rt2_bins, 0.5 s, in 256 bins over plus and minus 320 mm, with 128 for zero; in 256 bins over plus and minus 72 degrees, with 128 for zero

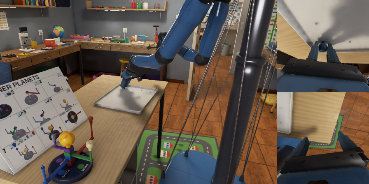R 476 -298 139, 16 -3 -99, 56 -82 12, 94. L 629 -76 28, 45 -12 -88, 26 96 0, 29. Base. Camera -106 1075 535, 44 -81 -38, -88 -48 2

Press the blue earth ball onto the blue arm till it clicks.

0 128 128 128 128 128 128 0 128 129 135 128 128 128 207 128 128 128
